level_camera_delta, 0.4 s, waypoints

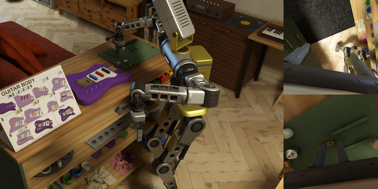R -122 1158 2090, 0 100 0, -55 0 83, 30. L 16 953 1046, 0 100 0, -23 0 97, 110. Base. Camera 1189, 3 59 81, 100 -4 0

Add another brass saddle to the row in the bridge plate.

R500508500500500500500 L500500500
